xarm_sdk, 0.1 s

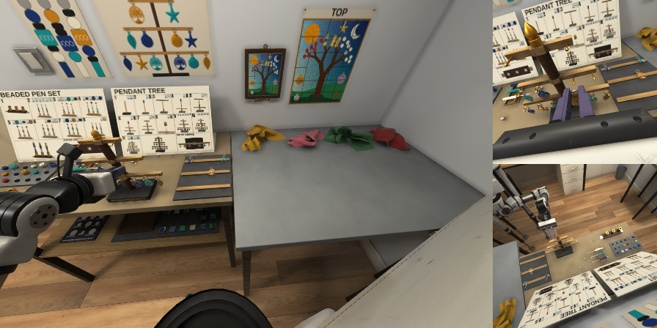R 718 148 159, 84 -33 -43, -36 -93 1, 14. Base. Camera 246 -37 483, 68 -33 -66, -44 -90 0
arm.set_servo_cartesian([718.1, 148.0, 159.1, 179.1, -64.7, -20.3])
arm.set_gripper_position(110)
base.move(0.0, 0.0, 0.0)

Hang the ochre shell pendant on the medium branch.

arm.set_servo_cartesian([724.4, 144.9, 160.1, 179.1, -64.6, -20.3])
arm.set_gripper_position(1)
base.move(0.1, 0.1, 0.0)
